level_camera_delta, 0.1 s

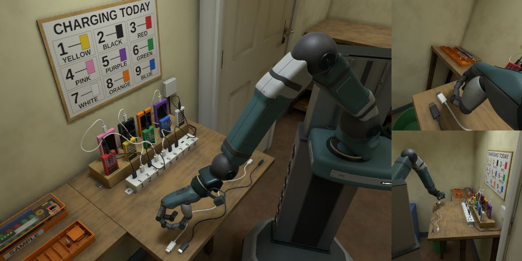R -69 701 493, -19 90 -39, -98 -17 8, 0, tips 18 40 106, 19 52 107, 6 43 72. Base. Camera 749, 0 59 81, 100 0 0

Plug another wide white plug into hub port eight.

R497506486493505496502t500491501i499511501m500500501
